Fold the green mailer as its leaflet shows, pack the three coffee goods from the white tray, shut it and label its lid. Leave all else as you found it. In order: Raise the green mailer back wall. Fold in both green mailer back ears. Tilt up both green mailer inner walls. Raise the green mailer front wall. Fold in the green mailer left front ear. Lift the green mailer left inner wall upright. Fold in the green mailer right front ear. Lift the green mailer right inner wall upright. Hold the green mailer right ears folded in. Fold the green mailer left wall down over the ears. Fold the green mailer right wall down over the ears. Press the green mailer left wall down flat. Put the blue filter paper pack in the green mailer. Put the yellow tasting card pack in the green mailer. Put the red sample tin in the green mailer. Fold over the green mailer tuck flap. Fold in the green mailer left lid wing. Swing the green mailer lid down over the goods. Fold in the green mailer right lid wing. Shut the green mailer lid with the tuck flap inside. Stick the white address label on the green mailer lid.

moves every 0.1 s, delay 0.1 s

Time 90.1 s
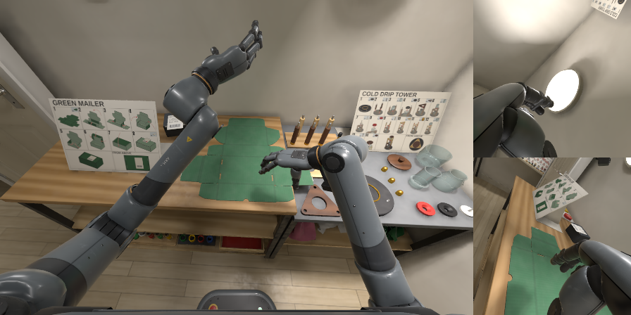C548 R534621337488599507414486550096t517487622i529606623m506607625r482607621e582620249 L496550384504495600407536505096t517513622i529394623m506393625r482393621e428611278 E500549

L488568460453508482500e503523458
L489563457457508487500e501517463
L487559460460506493500e498512470
L482557465463504498500e494506477
L477553470466503501500e491503482
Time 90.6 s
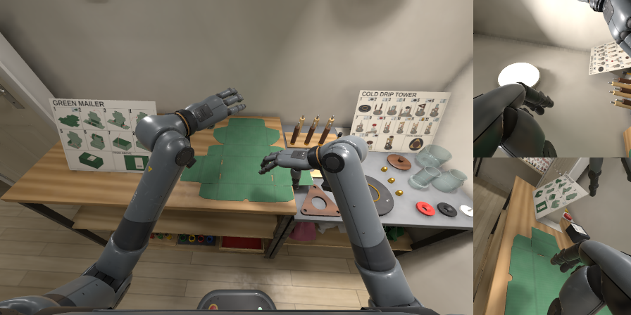C548 R534621337488599507414486550096t517487622i529606623m506607625r482607621e582620249 L490585364521561576418553480096t517513622i529394623m506393625r482393621e428619261 E500549

L474549473469501503500e489501487
L473543475472500505500e489499490
L473536477475500505500e489498492
L475529478479500505500e490498494
L478524480482499505500e491499495
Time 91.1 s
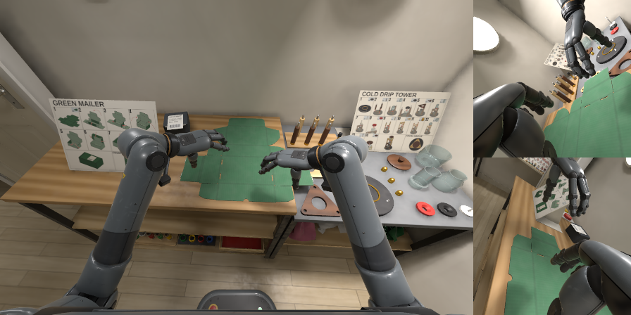C548 R534621337488599507414486549096t517487622i529606623m506607625r482607621e582620249 L475612346518594529415530456096t517513622i529394623m506393625r482393621e422620252 E500549

L482518483485499504500e493498496
L486513487488500503500e495498497
L490509490492500502500e496499498
L494505494495500501500
hold
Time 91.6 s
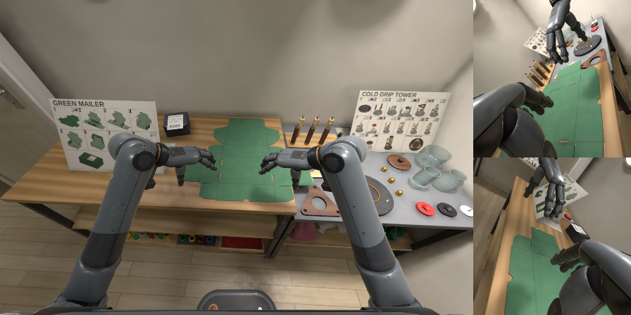C548 R534621337488599507414486550096t517487622i529606623m506607625r482607621e582620249 L467620337512599508414515451096t517513622i529394623m506393625r482393621e419619250 E500549

hold
L500500500
Lm500504500
Lm500524498r501516502
Lm500550481r504543493
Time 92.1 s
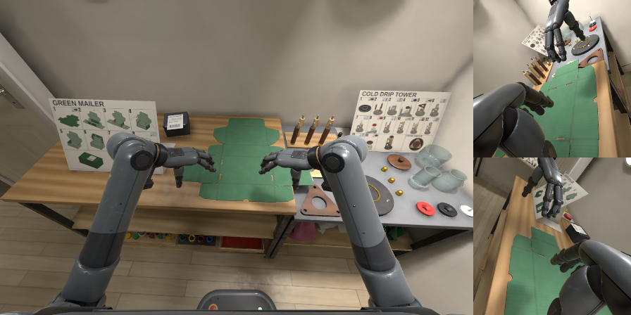C548 R534621337488599507414486550096t517487622i529606623m506607625r482607621e582620249 L467620337512599507414514451096t517513622i529394623m506400625r482396622e419619250 E500549

Li500501500m500556457r505562466
Lm500535457r503548448
Lm500513473r501523455
Lm500503491r500504477
Lm500502495r500500492
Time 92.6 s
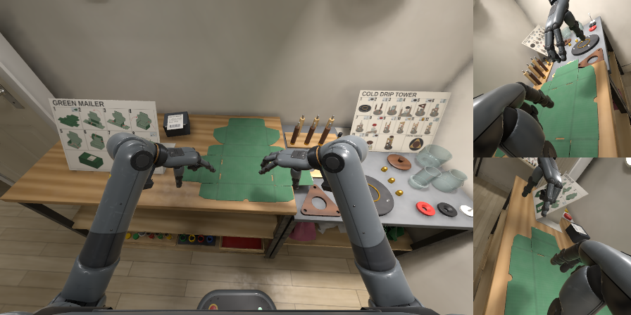C548 R534621337488599507414486550096t517487622i529606623m506607625r482607621e582620249 L467620337512599507414514451071t517513622i529395624m506455579r487460569e419619250 E500549

hold
Rm500496500
Rm500476498r501485501 Lm500500499
Rm500450481r504457493
Ri500499500m500444457r505438466
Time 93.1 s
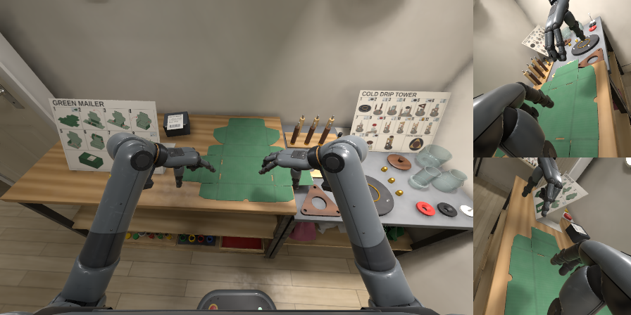C548 R534621337488599507414486550089t517487622i529606623m506581621r484588622e582620249 L467620337512599507414514451071t517513622i529395623m506456575r487460567e419619250 E500549

Rm500465457r503451449
Rm500487473r501477457
Rm500497491
Rm500498495r500499493
R500500501t500501500i500497501r500500496 L500501501t500498500i500503501
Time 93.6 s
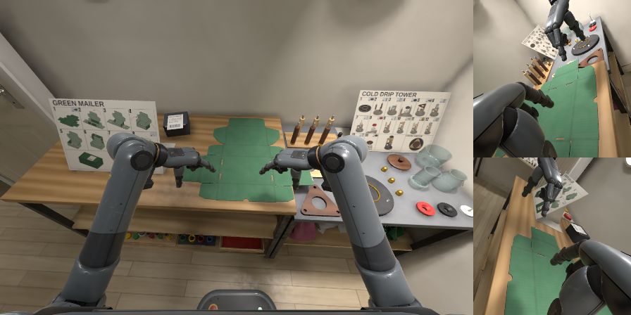C548 R534621337488599507414486550071t517487622i529605624m506544578r487540570e582620249 L467620337512599507414514451071t517513622i529395623m506456575r487460567e419619250 E500549

R504506512t500503501m500500497 L500506513500499500500t500497501
R509513527t500502501i499495502 L500513528500498500500i499505502
R512517536500501500500t500506502i500495501 L501517537500498500500t500495502
R512518537t500508502i499491502m500500499r500500499 L501518539500498500500t500492502i499509502m500500499r500500499
R511518536t500502501i500500499m500500501r500501500 L500517537501497500500t500499500i500501500m500499500r500500501
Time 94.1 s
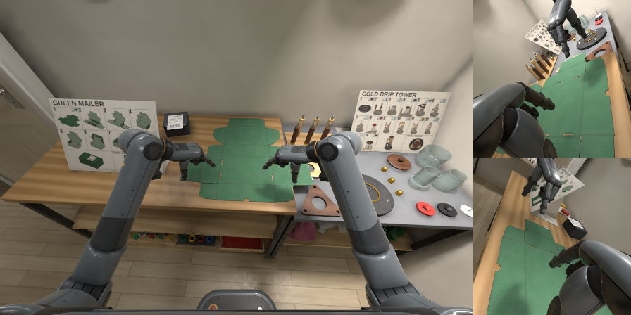C549 R539627350488599507415487550061t517493624i528597626m506544575r487540567e582618257 L467627351512599506416514448062t517507624i528402626m506456575r487460566e421618259 E500549

R511517535t500504500i500498499m500500501 L500517536501497500500t500496500i500503499m500499500r500500501
R512517535501501501500t500503499i500499499 L500517536501497500500t500493500m500500501
R512518536t500505500i500495500 L500517538t500492499i500504499e511493524
R512518536t500507499i500495500m500500499 L500517538501498500500t500492496i500504500
R511517536500501500500i500493497 L500517538501497500500t500497498i500506498
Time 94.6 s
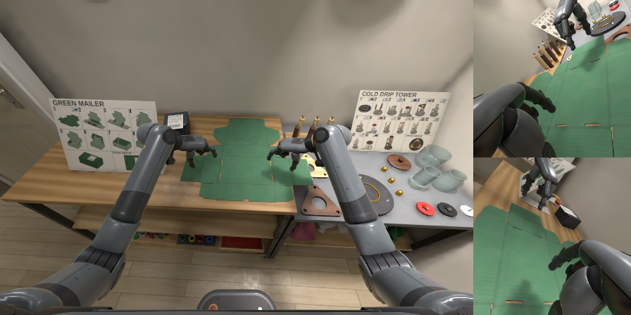C549 R545637370488599507415486551052t517500624i528592625m506544575r487541567e582612271 L467637371512599507418514445049t517497623i528407625m506456575r487460567e425614272 E500549

R511517536t500506497 L500517537501497501500t500496494i500506497
R510517535501501500500t500507491i500495493 L500517537501497501500t500495493i500506494
R510518536t500505492i500496493 L500517537501497500500t500495493i500505493
R510518536t500504492i500495492 L500517537t500495493i500505492
R509517534501501500500t500504493i500496493 L500517536501498500500t500496493i500504493
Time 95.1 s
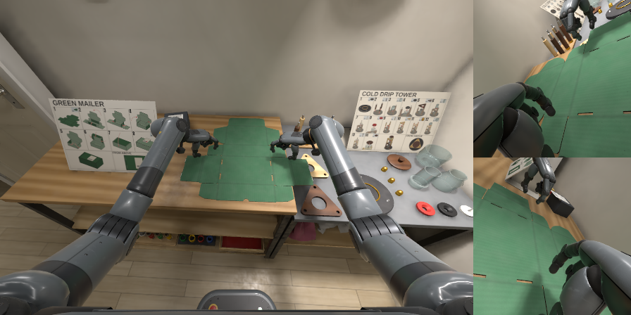C548 R551645388488599507416486552038t517509615i527584617m506544575r487541567e579605284 L467646389511599508420514441037t517490615i527416618m506456575r487460567e430607285 E500549

R508516532t500505493i500495493 L500515534501497500500t500496494i500504493
R506512524t500505495i500495496 L500511525t500496496i500505495
R503505512t500504500i500495499r500500499 L500505512t500496499i500504499m500500499r500500499
Rt500511499i499489497m500500497r500500497 Lt500489498i499510498m500500497r500500497
Rt500501499i500500499m500500501r500499500 Lt500499500i500500499m500500499r500500499
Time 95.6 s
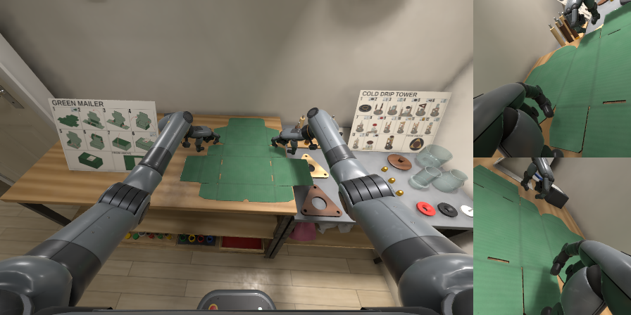C549 R555651400488599507416486552024t518518609i526574609m506544574r487541566e572589300 L467652401511599508422514439025t518482608i527425610m506456574r487460566e437595298 E500549

Rm500500501 L500499500i500499499m500500501r500500501
hold
Ri500502501 Lm500500501r500500501
hold
R500500499
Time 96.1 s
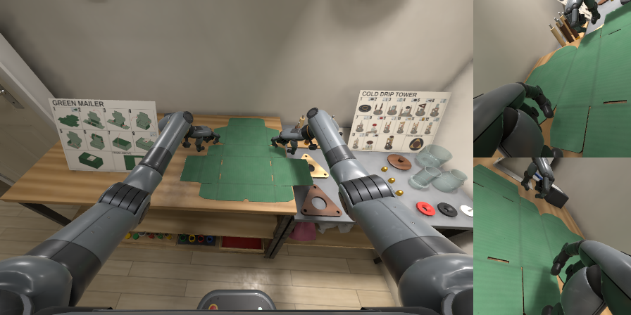C549 R555651400488599507416486552027t517517607i527576609m506544575r487540567e572590300 L467652402511599509422514439026t518483608i527424609m506456575r487460567e437595298 E500549

R504504499 L501504499
R508510499 L501510499
R511513500 L502513500
R509513500 L502513500
R500511499500499501500e494476513 L501512500
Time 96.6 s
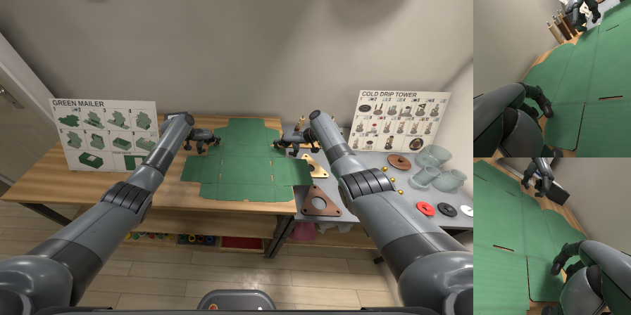C549 R559656400488599507416486552027t517517607i527576609m506544575r487540567e571584304 L468657401511599509422514439026t518483608i527424609m506456575r487460567e438594299 E500549

R497508498500500500500e495478512 L502510499
R502503500e501490504 L511505499
R500502500e506503496 L520502499
R496502500e505507496 L519502499
R495502501e501505497 L513502500
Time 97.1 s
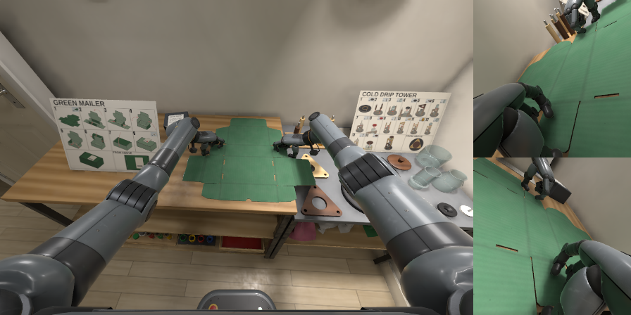C548 R559658400488599508416486553027t517516607i527576609m506544575r487540567e571580306 L473659402510599509422513439027t516484608i527424609m506456575r487460567e442594300 E500549

R494500502e504505495 L508500500
R494497501t501501500e509509493 L506498499t503499499
R495494501 L506495500t504498499
R495492500t502502500 L506492499
R492492492 L503492490t505497498
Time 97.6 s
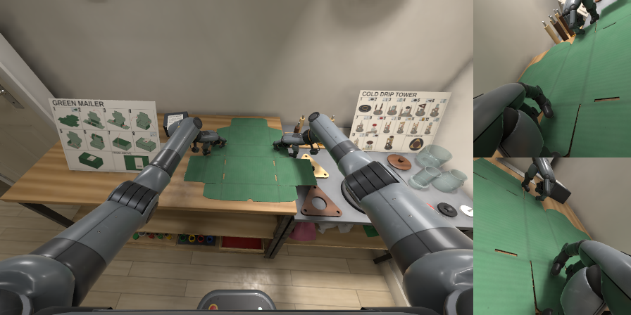C549 R558656400489599507416486553029t516515608i527576609m506544575r487540567e575583303 L474658401510599509422513439029t515486609i527424609m506456575r487460567e442595299 E500549

R489493482500501500500t503503499 L499494480
R487494476e529527466 L497496475t506496497
R486494475t504504499 L497495474
R486495475t504504499 L497496475t506497498
R485495477t505504499 L498496476
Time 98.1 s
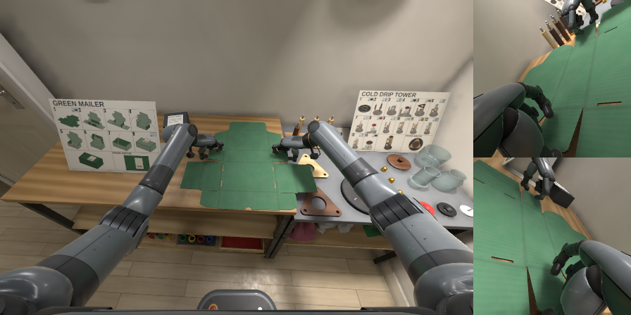C548 R554654388489599508416487553028t515515608i527576609m506544575r487540567e591595287 L471654390510599509422514439026t516483607i527424609m506456575r487460567e434607286 E500549

R486491485 L503493484
R487486494t505505499 L509488493
R490484501500500500500t502502499 L509485499t499501501
R489483501 L512484500t497502501
R485484501t499500500 L515484499t496502501
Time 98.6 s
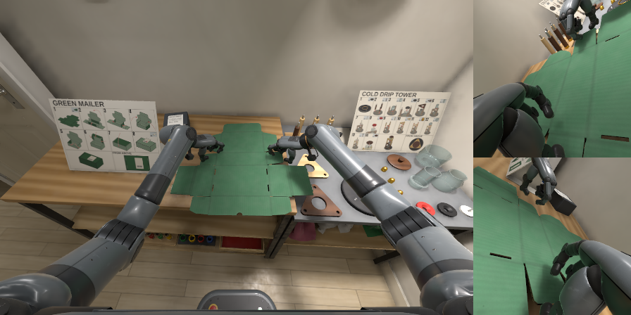C549 R547647384488599507416486553024t520519607i527576609m506544575r487540567e594596283 L474648385511599509422514439025t520482607i527424609m506456575r487460567e433610282 E500549

R482485501t499500500i500499500 L518485499
R479488500500498500500t498500500 L521489498500503500500
R477492500500496500500t498502500i500498500 L523492497500506500500t500498500i500502500
R477496499503495500500i500498499 L523496496502509500500
R479499498506494501500t500508499i500492497m500500498r500501498 L522499495506510499500t501492499i500508498m500500497r500500498e501500500
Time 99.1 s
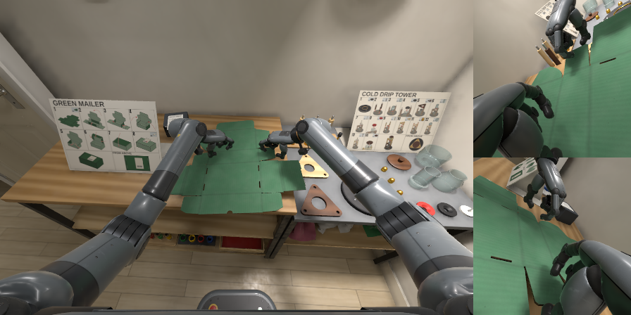C549 R536642385488599508414485548023t518520607i526574609m506544575r487540567e591596286 L486643384511599509417515446024t517482607i526426609m506456575r487460567e437608285 E500549

R481503496510494504500t501515497i499486495m500500497r500500497 L520503495510511496500t500497500i500504500m500500499r500500499e499505494
R482506495513494507500t502518495i499484494m500500497r500500497 L518507495513511492500t500495500i500504500m500500501r500500501e495507491
R484511495514493509500t501513496i499490496m500500497r500500497 L516511497515512490500t500493501i500504501m500500502r500500501e495506491
R488514497515493509500t501509498i500493499m500500497r500500497 L512515498514512491500t500492500m500500501
R491517498514493509500t500507498i499495500m500500497r500500497 L509517499513511491500t500493500i500505500
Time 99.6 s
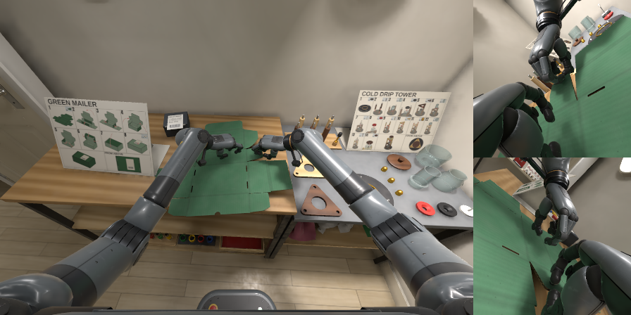C548 R526646383474592528411465531000t519538603i525557603m506544570r487540562e589603280 L496647383527592528411535470011t518472608i526433609m506456575r487460567e436611281 E500549

R494517498512493508500m500500497r500500497 L506517499512511492500t499500500i500505500
R496516498509494507500t501511495i499491497m500500497r500500497 L504516498509510493500t500501500i500505500e498497504
R497513498507494505500t501511495i499491498m500500497 L502513498506508495500t500501500e495494508
R499510499504495504500t501508497i499494500m500500497r500501498 L500510499503506496500t500498500i500501500e497493508
R499507499502497503500t501506497i500498502m500500497 L500507499502505497500t500497498i499504498m500500499r500500499
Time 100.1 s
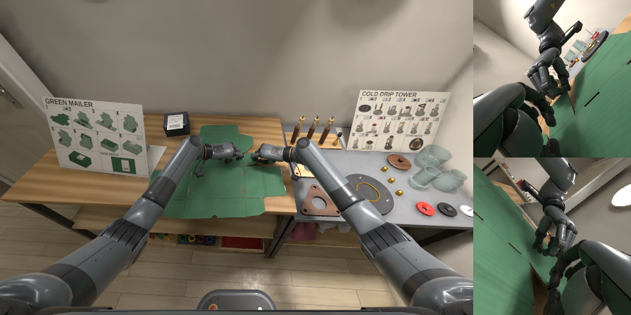C548 R524653383459583537414452515000t518541604i525552605m506544566r487540558e583607279 L499654383543583535413548491006t518470608i525439609m506456575r487460567e435609283 E500549

R500504500501499502500t500493503i501506504m500500506r500500506 L500504499501503498500t500499500i500500501m500500499r500501500
Rt500490503i501509504 Lt500498499i500502499r500500499
R500500500 Lt500500501i500498501m500500501r500500501
Rm500500505r500500504 Lt500500501m500500501
Rr500500503
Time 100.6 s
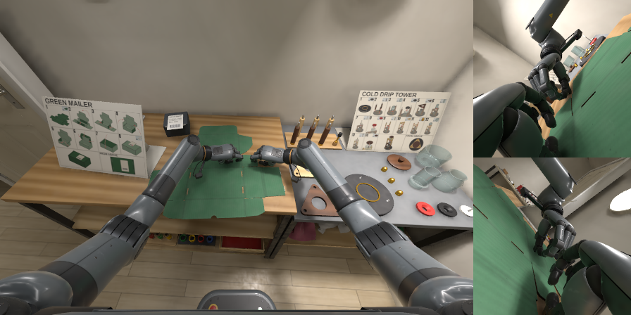C548 R523655383458582538415450513004t518532607i525561609m506544572r487540565e582607279 L499655383545582535414550494004t517468607i525440609m506456575r487460567e435609284 E500549

hold
hold
L501500500
R501500500
L501500500
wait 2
R502480498498501496500t500499500i500501500 L498480498498499504500t500502500i500498500
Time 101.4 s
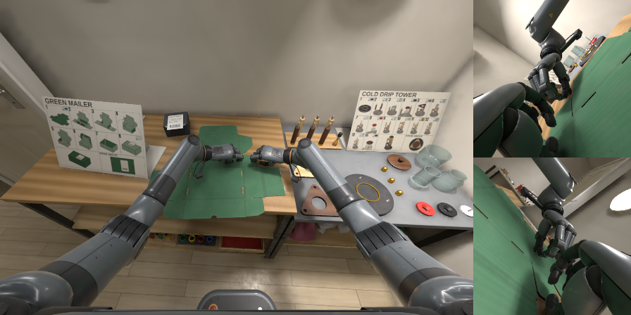C548 R524655383458582538414450513004t518532607i525561609m506544575r487540567e582607279 L499655383545582535414550493004t517469608i525439609m506456575r487460567e435609284 E500549

R504461496495502491500t499497500i500502500 L495461496495498509500t500503500i500497500
R508457490493502490500t500494500i501505500 L490458490493498510500t500505500i500495500
R513466484491502490500t500498500i500502500 L485467485492497510500t500502500i500498500
R521478477488503491500t500494500i501506500 L477479479490497510500t500506500i500494500
R527488471486503492500t500497500i500503500 L470489473487497510500t500503500i500497500
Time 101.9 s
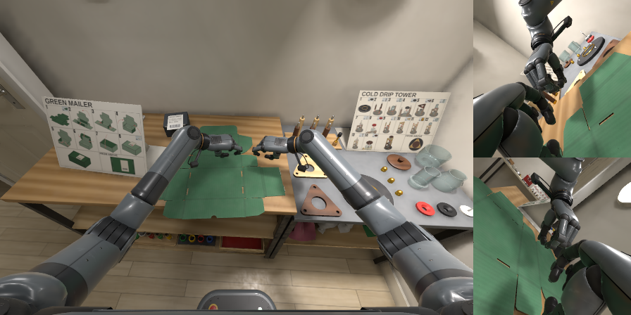C548 R529638377473592529409466522010t517528607i526565609m506544575r487540567e597600276 L493639378530592526407535485010t517472608i526435609m506456575r487460567e424608281 E500549

R533497466485503492500t500492501i501508500 L463498470486496509500t500508500i501493500
R537503467486502493500t500498500i500502500 L459504471487497508500t500502500i500498500
R541510473489502495500t500493500i501506500 L456510476489498506500t500507500i500493500
R544515480492502497500i500505500 L453515484492498504500
R547520488495501498500 L451520493495499502500
